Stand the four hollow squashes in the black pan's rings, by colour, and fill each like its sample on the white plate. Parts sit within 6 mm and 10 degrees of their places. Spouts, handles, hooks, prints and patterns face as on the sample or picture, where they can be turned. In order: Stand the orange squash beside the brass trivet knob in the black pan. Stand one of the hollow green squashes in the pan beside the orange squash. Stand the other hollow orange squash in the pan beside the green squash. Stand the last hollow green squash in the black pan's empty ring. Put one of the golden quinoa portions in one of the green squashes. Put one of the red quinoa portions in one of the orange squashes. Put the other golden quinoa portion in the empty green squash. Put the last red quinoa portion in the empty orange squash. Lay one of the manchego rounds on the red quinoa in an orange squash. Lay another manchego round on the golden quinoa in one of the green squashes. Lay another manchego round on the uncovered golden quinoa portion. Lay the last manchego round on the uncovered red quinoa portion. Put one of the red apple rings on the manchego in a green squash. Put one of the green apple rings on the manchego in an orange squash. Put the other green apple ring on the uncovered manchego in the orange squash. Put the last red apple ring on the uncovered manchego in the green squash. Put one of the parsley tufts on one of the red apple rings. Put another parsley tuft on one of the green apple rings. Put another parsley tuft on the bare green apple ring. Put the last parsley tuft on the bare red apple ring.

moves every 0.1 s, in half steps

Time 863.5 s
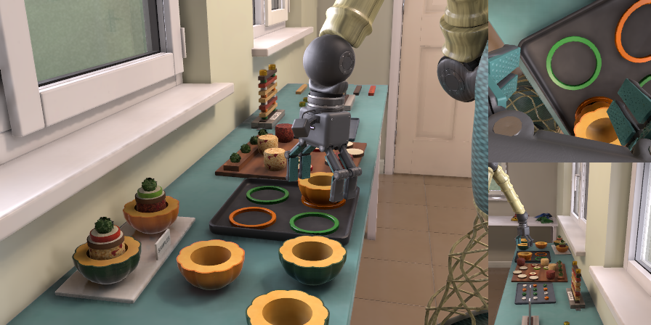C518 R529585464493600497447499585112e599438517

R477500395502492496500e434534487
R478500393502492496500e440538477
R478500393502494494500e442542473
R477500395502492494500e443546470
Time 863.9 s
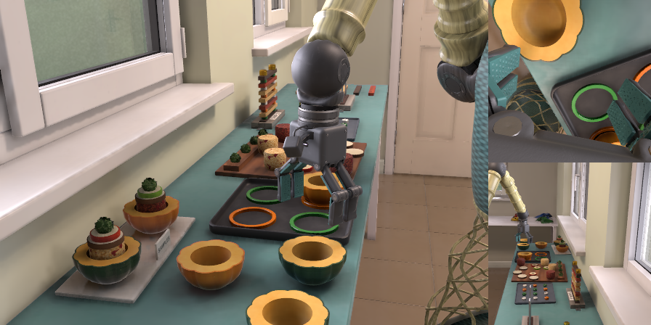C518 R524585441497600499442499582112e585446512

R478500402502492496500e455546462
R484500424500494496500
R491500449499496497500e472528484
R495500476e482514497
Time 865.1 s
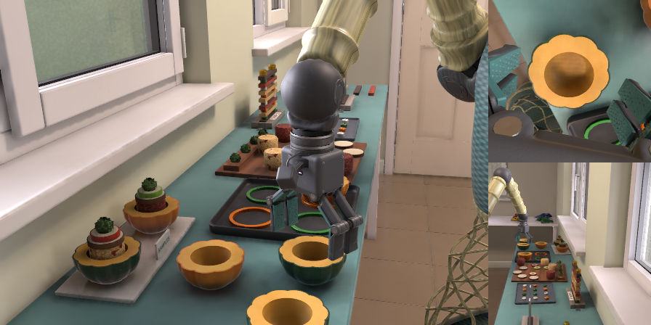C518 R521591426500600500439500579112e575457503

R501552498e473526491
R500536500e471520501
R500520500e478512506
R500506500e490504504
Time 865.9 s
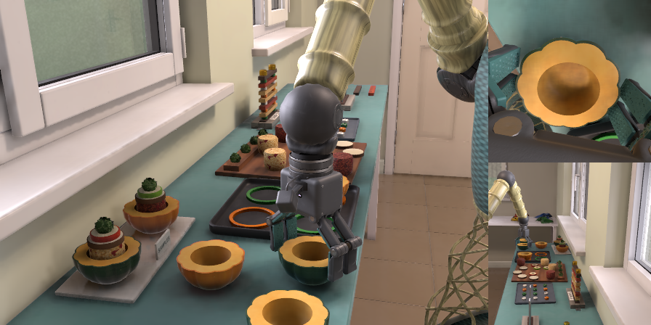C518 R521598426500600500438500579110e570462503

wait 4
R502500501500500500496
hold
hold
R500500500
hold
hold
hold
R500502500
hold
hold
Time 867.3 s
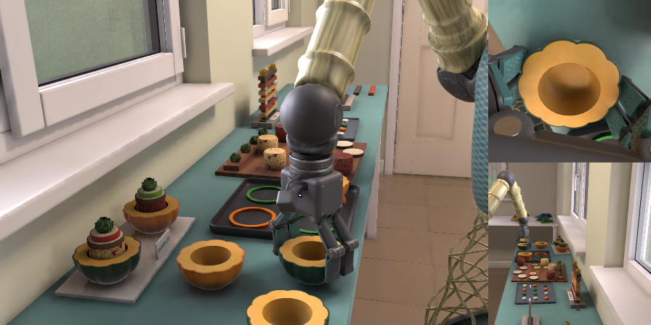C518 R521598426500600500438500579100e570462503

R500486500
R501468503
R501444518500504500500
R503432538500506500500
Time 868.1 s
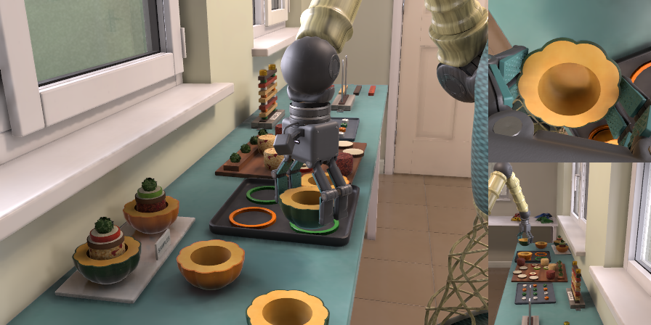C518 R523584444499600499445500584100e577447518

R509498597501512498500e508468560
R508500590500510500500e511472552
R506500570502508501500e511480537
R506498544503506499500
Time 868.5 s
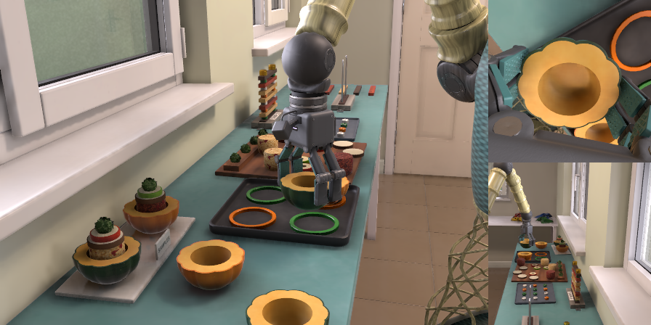C518 R525583464500600499452500588100e579441530

R502498520503504499500
hold
hold
hold
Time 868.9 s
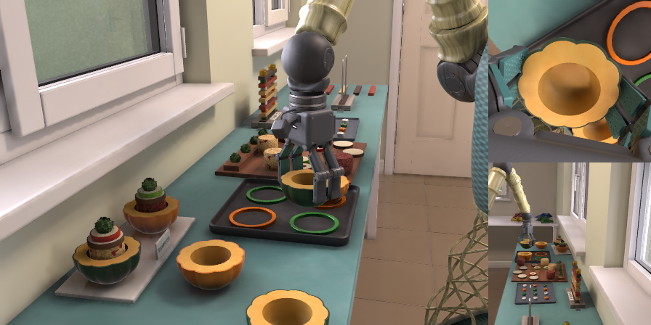C518 R525583466500600500453500588100e579441531

R508508506
R517516511
R515524511
R508530508
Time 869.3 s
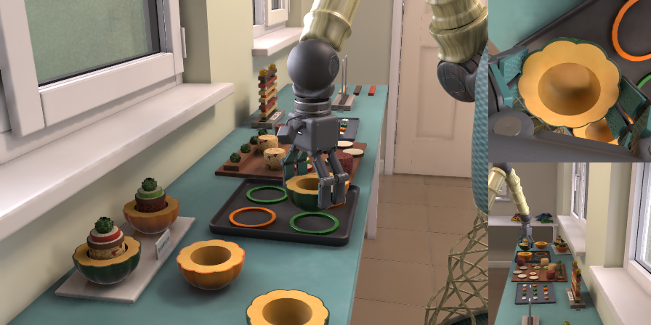C518 R527588468500600500453500588100e579441530

R505542504
R502544501
R500532500
R500518500499500502512
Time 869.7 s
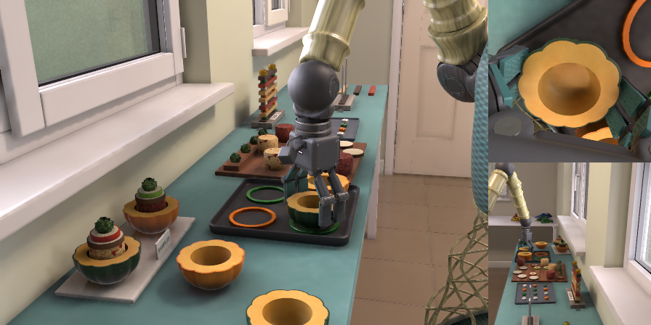C518 R527596468500600500453500588100e576444526

R500506500
hold
R501500498
hold
hold
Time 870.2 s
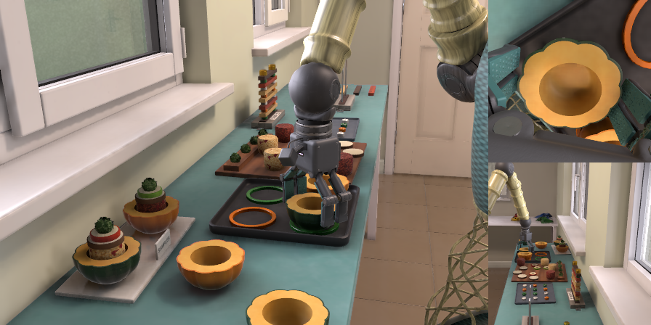C518 R527596468499600500453500588112e576445525

hold
R500482500
R497462497
R475452477500502500500
R449456451501504498500
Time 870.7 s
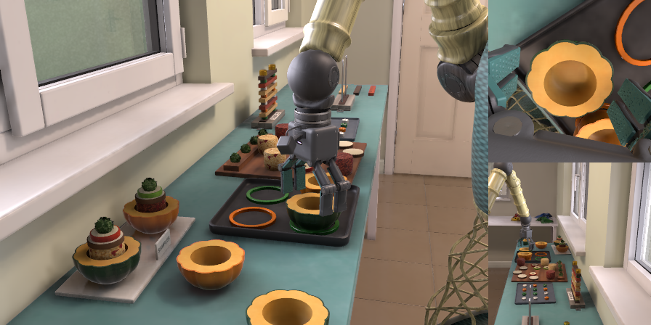C518 R525589466499600500454500589112e578443527

R430474434501506498500
R421488426500508500500
R421496424500508500500
R419498423499508502500
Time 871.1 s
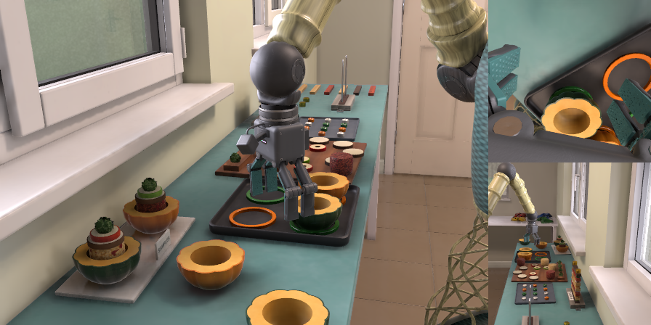C518 R509586450500600501459500591112e571451519

R419500425499506502500e455556457
R419500425499506502500
R419502425497508501500
R424502427497508501500
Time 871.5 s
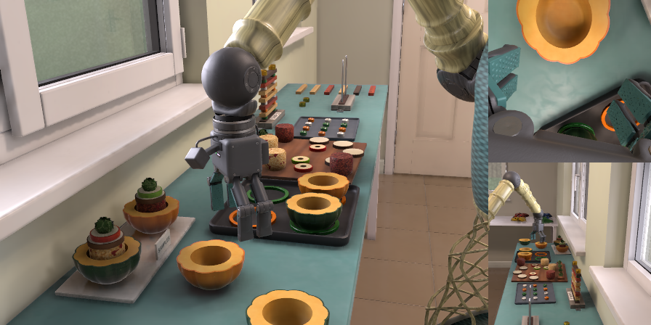C518 R492585434501600500463500593112e561464509

R441502445499506502500
R461500464499504502500
R482500482
R495500496499502502500
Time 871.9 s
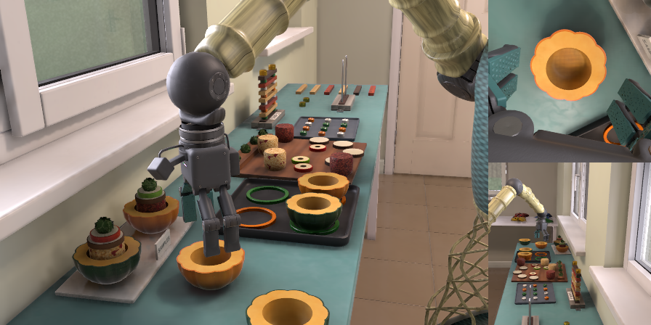C518 R483586425500600500466500594112e556474503

R500500500
R500498500
R500502500
R500518500500502500500
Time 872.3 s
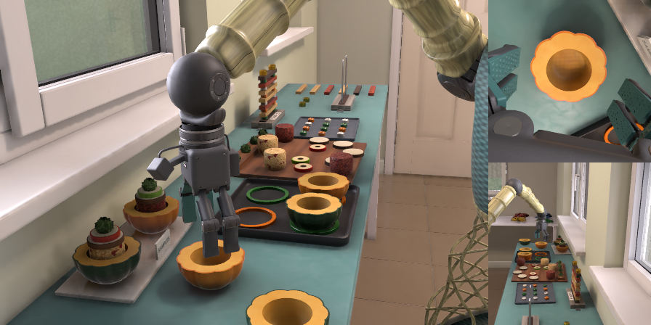C518 R482586425500600500467500594112e557473503

R501534498
R499548497500502500500
R498552499
R500540500
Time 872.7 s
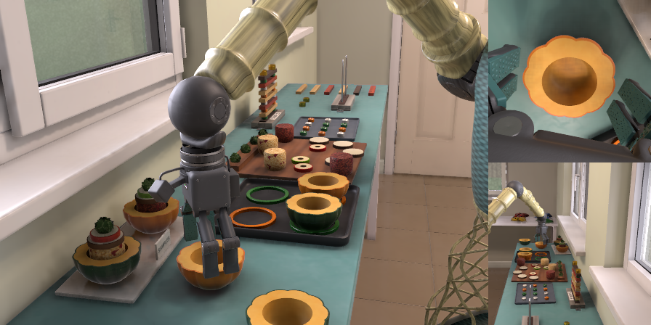C518 R482595425500600500468500595112e554478500

R500520500
R502506501
hold
hold
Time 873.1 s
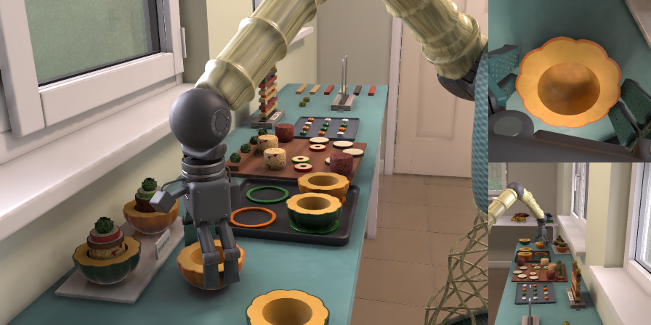C518 R482598425500600500468500595112e554479500

R501500498500500500485
hold
hold
hold
hold
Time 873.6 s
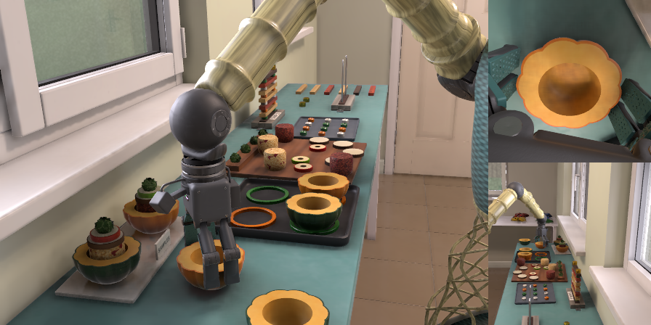C518 R482598425500600500468500595107e554479500

hold
hold
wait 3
R500484500
R501468503
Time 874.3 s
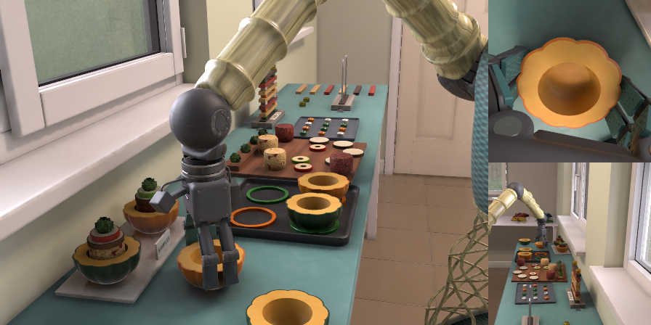C518 R482598425500600500468500595098e554479500

R507446520500498500500
R513434542500496500500
R518444566500494500500
R525466584500492500500
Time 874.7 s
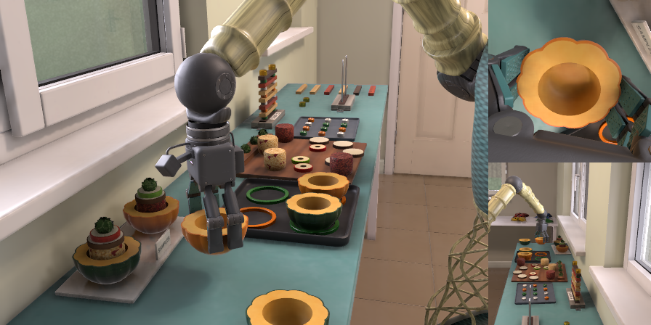C518 R485586433500600500466500594098e558468508

R526484593500492500500
R527490596500492500500e509450573
R527494596501492498500
R527498596501492498500
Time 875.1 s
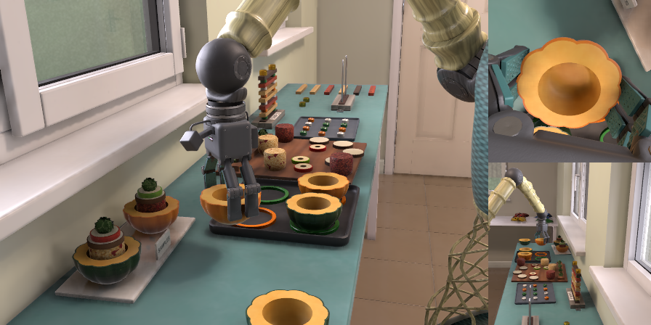C518 R491583454500600499460500592098e561456523

R526498593500492500500
R527498587502492501500
R521498565503492499500
R513498542
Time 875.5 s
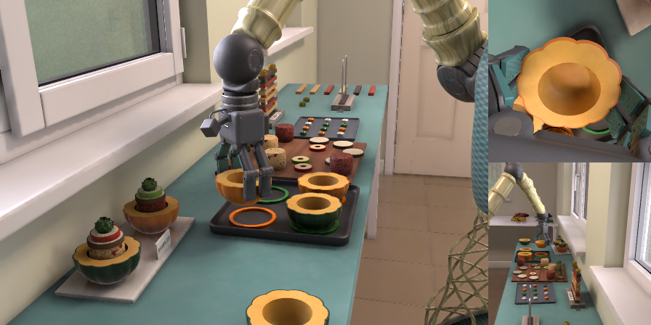C518 R496583472499600500454500589098e564449536

R505500519501498498500
hold
hold
hold
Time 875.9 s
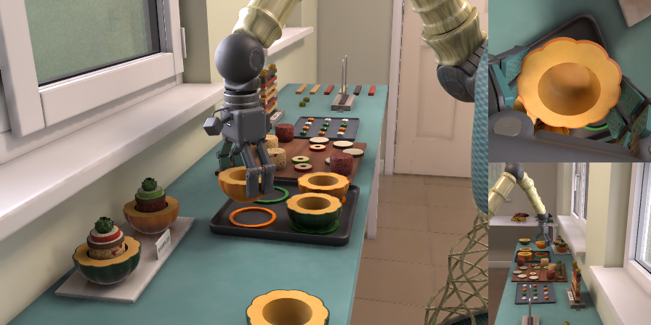C518 R497584474500600500454500589098e564448538

R508506508
R512514514
R512524512
R508532508
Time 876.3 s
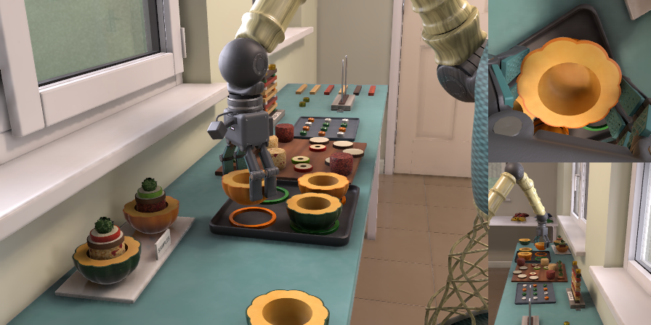C518 R498587476500600500454500589098e563449538

R504540502
R502542501
R502534501
R500520500499500502514
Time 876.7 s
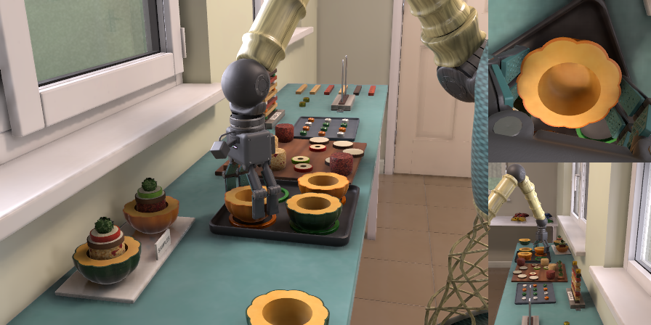C518 R499595477500600500454500589098e560452535

hold
R502500501500500500500
hold
hold
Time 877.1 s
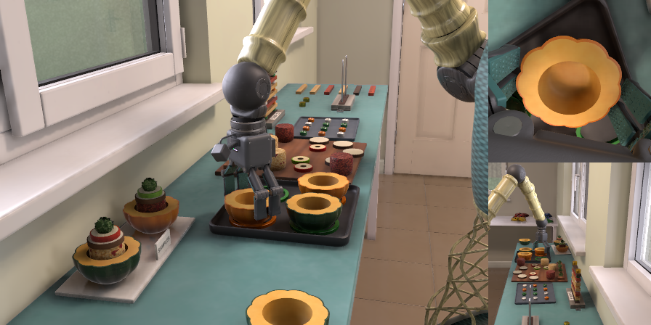C518 R499596477500600500454500589112e560452535

hold
R501484498
R500468494
R504456469500498500500
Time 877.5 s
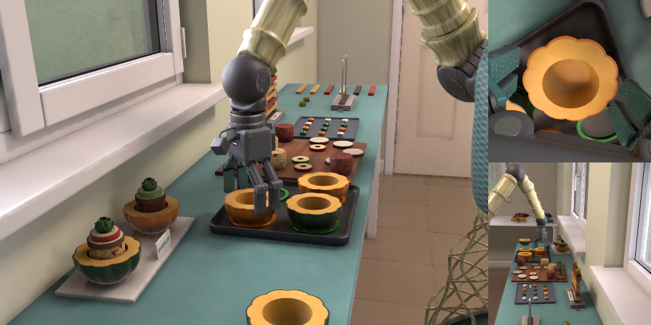C518 R499592476500600500453500589112e561451535

R508454440500496500500
R509468415502496501500
R510484402502494501500
R510494398500494500500e497524445
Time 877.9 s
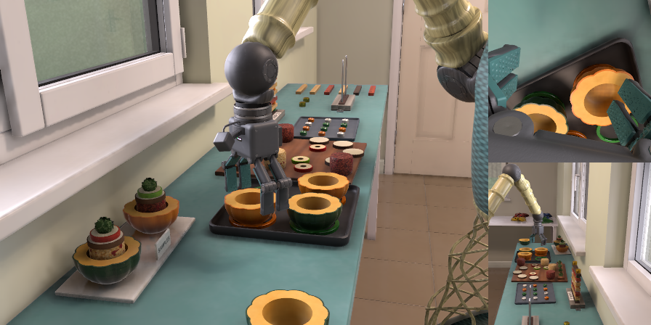C518 R501586457499600501450499587112e565452526

R510496398498494499500
R512498399498494499500
R513498397500494500500
R511498396500494500500
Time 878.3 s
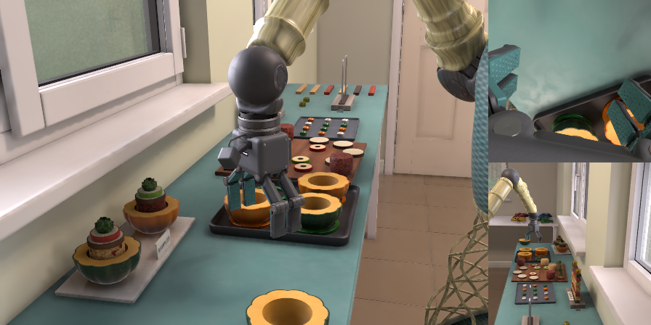C518 R503585434500600501446499584112e565458514

R511500396497494501500
R510502398497494501500
R512500399500492500500e497546445
R513500397500492500500e481554457
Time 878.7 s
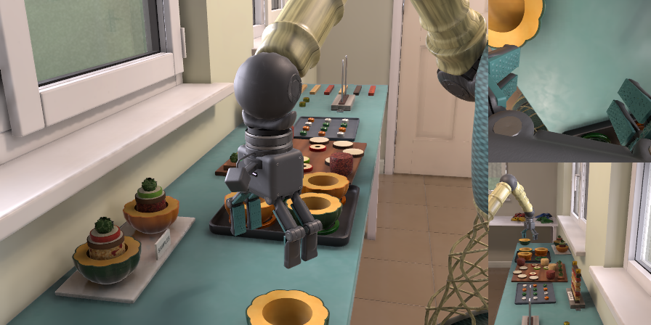C518 R506585412500600501442499581112e565467500

R510500398497494501500e478558458
R509500400497494501500e475564461
R510500404499494502500e472568462
R506500429500496500500e474558474
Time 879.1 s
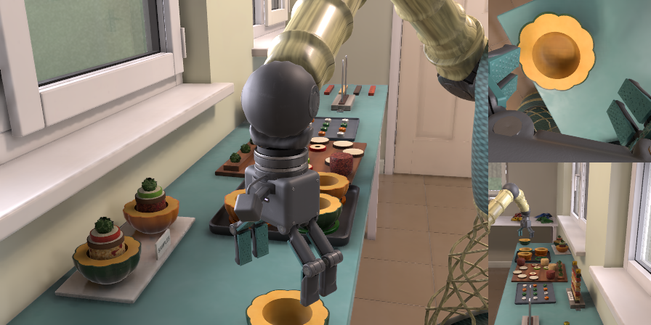C518 R508585391500600501438499579112e560481491

R504500454498496499500e486538481
R502500479
hold
hold
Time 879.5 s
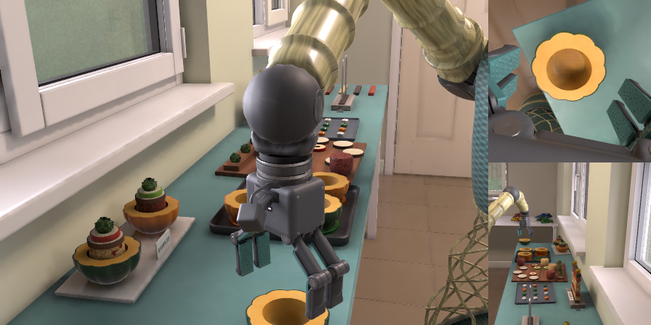C518 R509585387500600500437500578112e558487488

hold
R501518498
R502538496500498500500
R501552498e481528499
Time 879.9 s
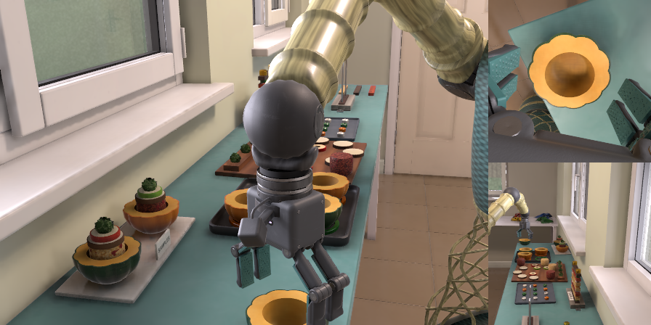C518 R509591386500600500436500577112e558489487

R500550500e471530507
R499538502e478524506
R500522500e493512501
Re498504499
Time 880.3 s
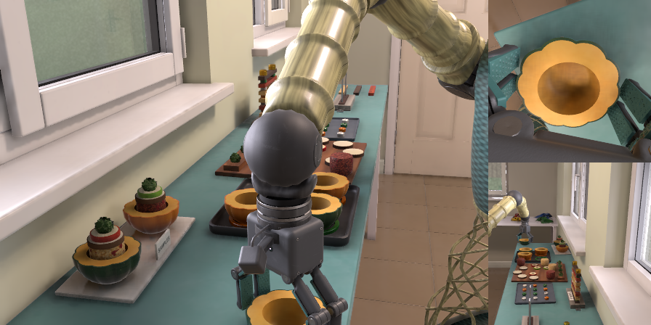C518 R509598386500600500436500577112e553494488

hold
R500500500
R500502500499500502485
hold
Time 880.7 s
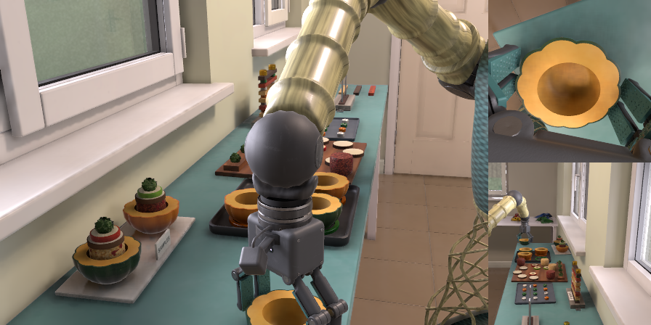C518 R509598386499600500436500577106e553493488

R500498500500500500500
hold
hold
hold
R502484501
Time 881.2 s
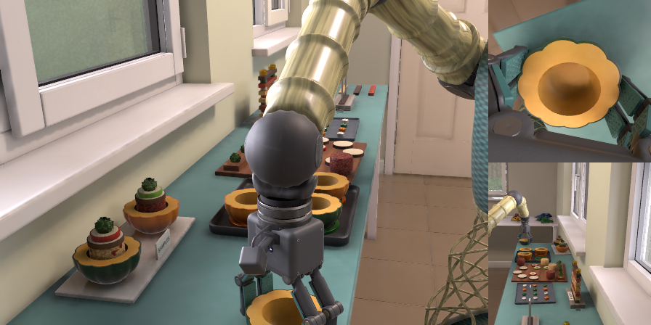C518 R509598386500600500436500577098e554493488

R502464501
R501432503
R504410506
R512400518
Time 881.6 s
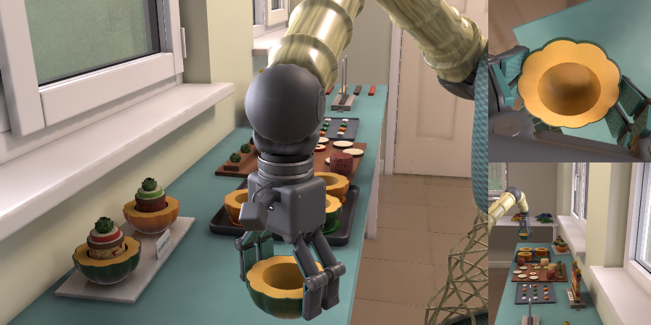C518 R509583387499600500436500577098e556487490

R524406532e515434543
R537426550
R549452568
R557476576
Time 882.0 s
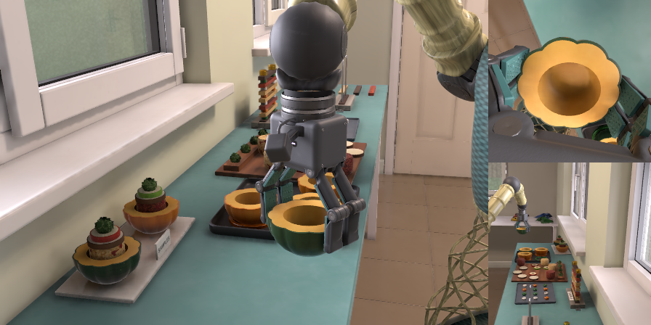C518 R518569399499600500437500577098e560470502

R557492576
R544500560
R527500539
R512500518
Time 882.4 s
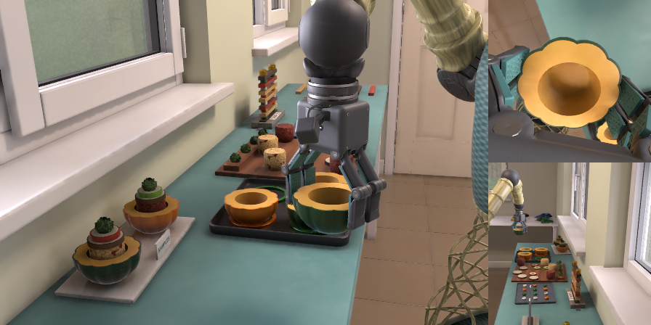C518 R526569410499600500437500577098e564459512

R504500506
hold
hold
hold
B500500493
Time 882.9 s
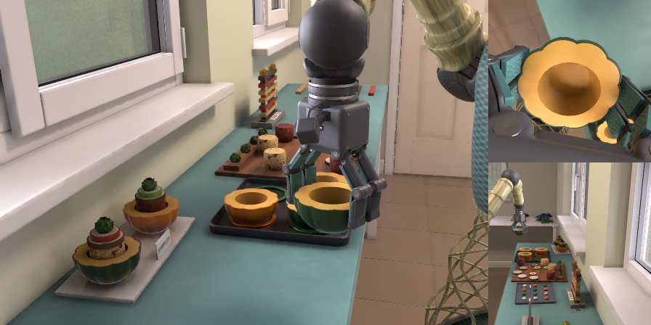C518 R526569411500600500437500577098e564459512

B500500480
R498498504 B500500465
B500500452
R499496504 B500500441
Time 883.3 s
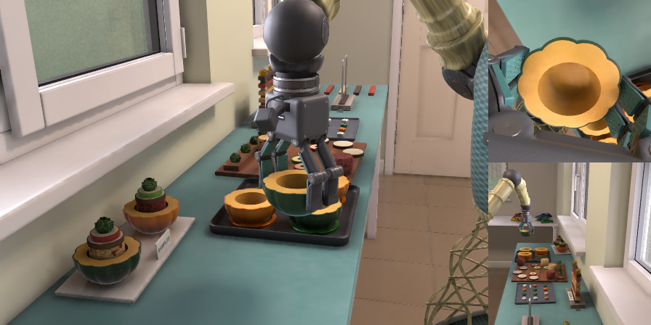C518 R516569426500600500444499583098e564459523

B500500434
R499498502 B500500429
B500500427
B500500428
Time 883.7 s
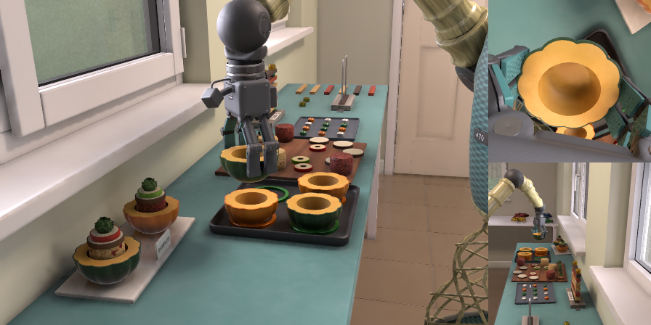C518 R497569467500600500465500594098e566459547

B500500433
B500500441
R502498498 B500500452
B500500464
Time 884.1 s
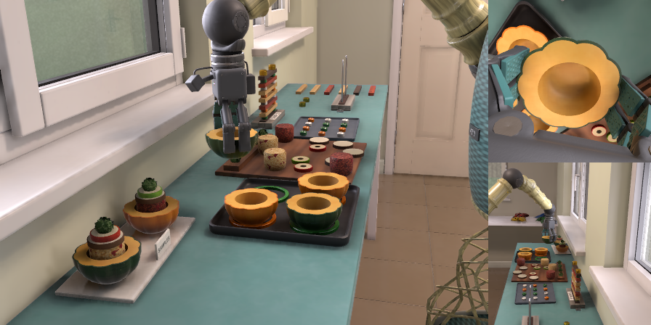C518 R490569498500600500481500598098e572459567

R502498496 B500500479
hold
R499500494
hold
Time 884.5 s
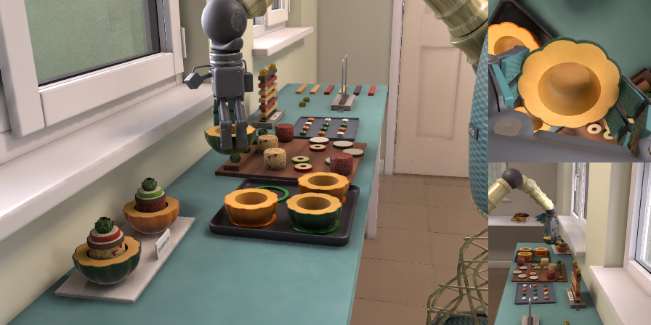C518 R490569501500600500484500599098e574459570

hold
hold
R514498500500494500500
R531500502500486500500
R555504507500480500500
